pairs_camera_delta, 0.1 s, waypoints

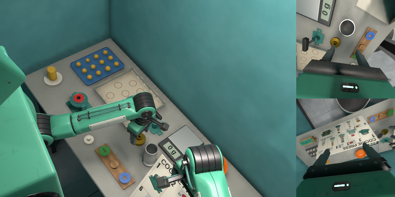R 107 266 919, -10 59 80, -48 -73 48, 110. L -34 146 1298, -10 60 80, -62 59 -52, 68. Base. Camera 1281, 9 -59 -80

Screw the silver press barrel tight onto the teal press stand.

R: position x=+0 y=+0 z=+0 | L: position x=+46 y=+35 z=-17 rotation rx=+0.5 ry=-2.7 rz=-4.2 | base forward=+0 left=-1 turn_left=+0.0
